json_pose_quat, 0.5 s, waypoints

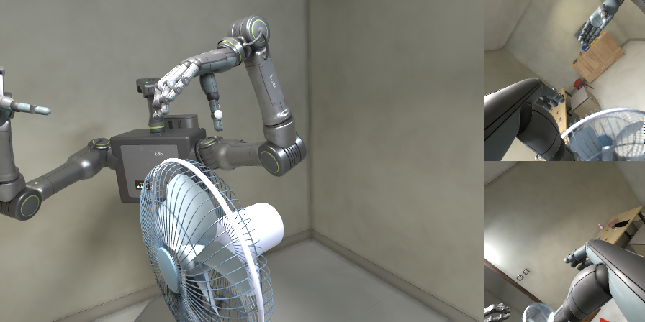R 705 50 1405, 6 98 -16, 100 -5 4, 114, tips 18 -13 147, 25 124 148, 5 125 149, -15 125 145, -33 123 122. L 635 431 1372, 38 -5 -92, -69 64 -32, 114, tips 17 11 147, 25 -123 149, 4 -123 149, -15 -123 145, -34 -122 123. Camera 1268 730 1460, -92 -28 -26, -27 96 -7
{"right": {"position": [0.705, 0.050, 1.405], "rotation": [0.434, -0.543, -0.536, -0.479], "gripper": 0.114, "thumb": [0.018, -0.013, 0.147], "index": [0.025, 0.124, 0.148], "middle": [0.005, 0.125, 0.149], "ring": [-0.015, 0.125, 0.145], "little": [-0.033, 0.123, 0.122]}, "left": {"position": [0.635, 0.431, 1.372], "rotation": [0.165, -0.408, 0.891, -0.106], "gripper": 0.114, "thumb": [0.017, 0.011, 0.147], "index": [0.025, -0.123, 0.149], "middle": [0.004, -0.123, 0.149], "ring": [-0.015, -0.123, 0.145], "little": [-0.034, -0.122, 0.123]}}

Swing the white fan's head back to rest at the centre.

{"left": {"position": [0.604, 0.427, 1.401], "rotation": [0.165, -0.408, 0.892, -0.105], "thumb": [0.018, 0.010, 0.147], "index": [0.025, -0.124, 0.148], "middle": [0.004, -0.124, 0.149]}}
